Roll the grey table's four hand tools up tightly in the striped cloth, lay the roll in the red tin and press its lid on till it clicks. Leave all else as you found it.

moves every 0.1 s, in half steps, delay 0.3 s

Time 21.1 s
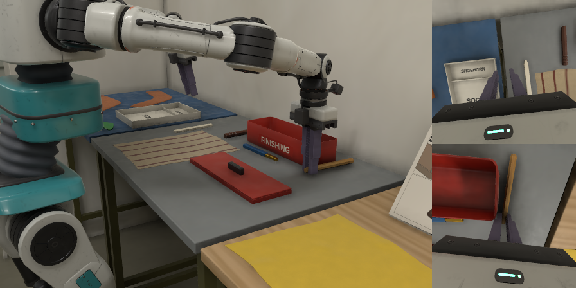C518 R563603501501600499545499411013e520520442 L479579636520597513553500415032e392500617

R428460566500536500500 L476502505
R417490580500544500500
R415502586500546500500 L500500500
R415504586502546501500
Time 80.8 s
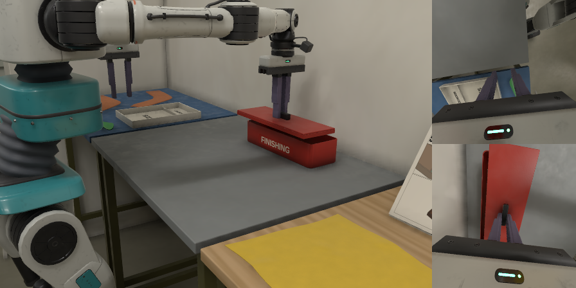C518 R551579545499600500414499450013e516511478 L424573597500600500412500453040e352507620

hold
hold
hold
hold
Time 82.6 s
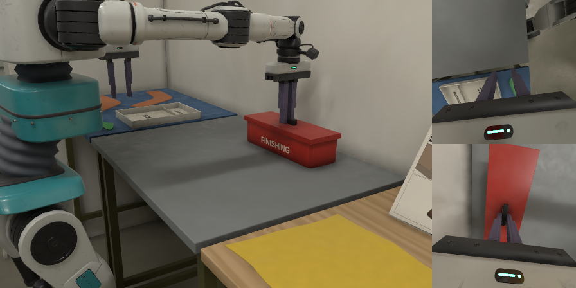C518 R555584548500600500414500450013e512513486 L424573597500600500412500453040e352507620

R500508500
R500508500
R500512500
R500516500
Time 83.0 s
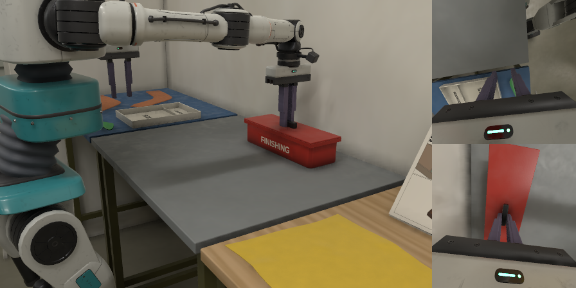C518 R555587548500600500414500450013e512514487 L424573597500600500412500453040e352507620

R500520500
R500524500
R500528500
hold
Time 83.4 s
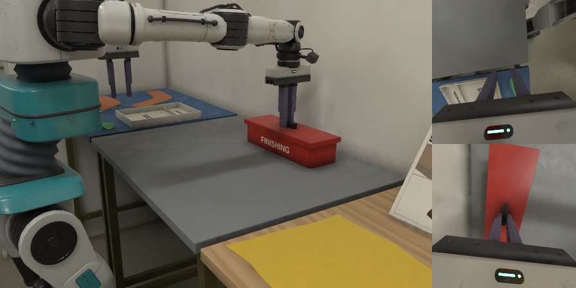C518 R555587548500600500414500450013e511514487 L424573597500600500412500453040e352507620

hold
R500522500500500500523
R500516500
R500510500
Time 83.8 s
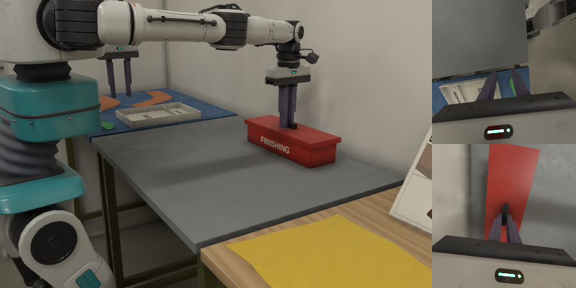C518 R555587548500600500414500450013e511515487 L424573597500600500412500453040e352507620

R500506500
R497504500
hold
hold
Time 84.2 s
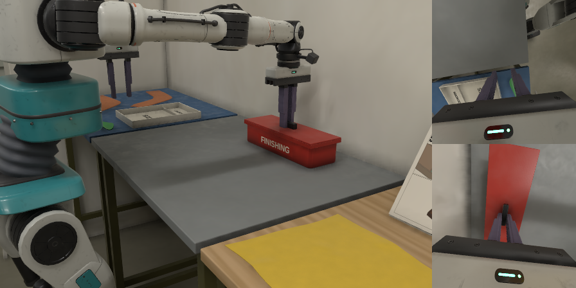C518 R555587548501600500414501450016e512515487 L424573597500600500412500453040e352507620

R500500500
R500478500
R497452500
R484434495
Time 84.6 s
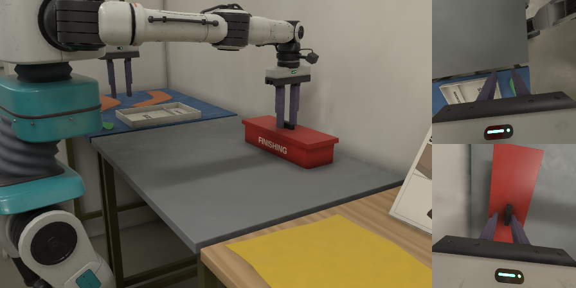C518 R555587548500600500414501450036e512514487 L424573597500600500412500453040e352507620

R464430488
R441442478
R422456471
R424468471
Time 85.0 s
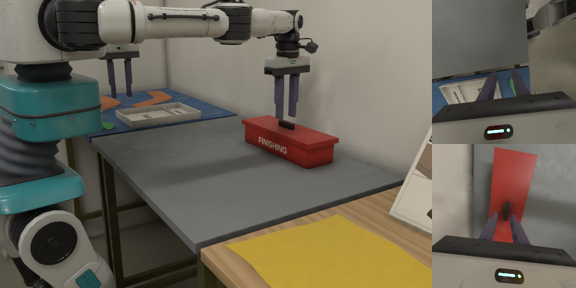C518 R554578548501600500414501450036e513510484 L424573597500600500412500453040e352507620

R437476477
R460486487
hold
R498500499
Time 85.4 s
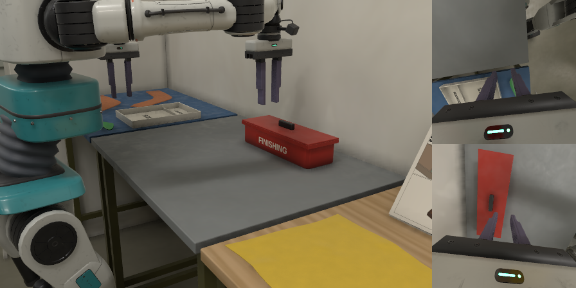C518 R539567542502600501414502450036e518505469 L424573597500600500412500453040e352507620

hold
hold
hold
hold
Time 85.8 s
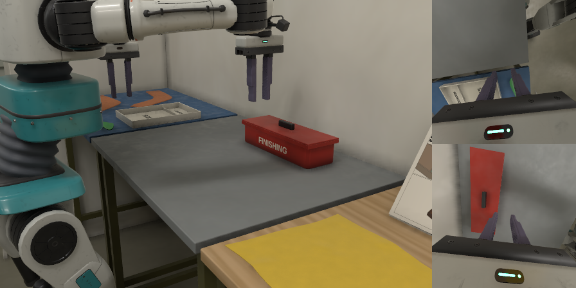C518 R534565540501600500414501450036e519505467 L424573597500600500412500453040e352507620

R500502500
hold
hold
hold
